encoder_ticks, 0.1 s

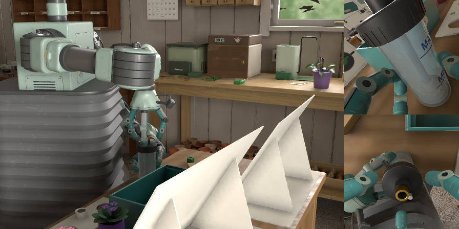R joints 87 39 -93 138 -130 107 33, 329 -144 154, 0 0 -100, -85 -53 0, 71, tips 0 -43 146, 38 22 147, -38 22 147. L joints 16 22 -59 108 -119 24 -138, 356 -133 51, 25 -95 -17, -97 -26 1, 31, tips 0 59 146, 6 -4 147, -4 -4 147. Torso joints 355. Base. Camera 506 -1334 515, -8 97 -23, 100 8 0
3040,2491,987,3621,574,3269,2427,71,0,-43,146,38,22,147,-38,22,147,2225,2301,1378,3276,689,2326,478,31,0,59,146,6,-4,147,-4,-4,147,355,0,0,2048

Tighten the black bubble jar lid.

3035,2492,963,3618,563,3246,2361,71,0,-43,146,38,21,146,-38,22,147,2225,2301,1376,3270,685,2326,474,41,0,26,141,-26,15,119,27,15,119,355,0,0,2048
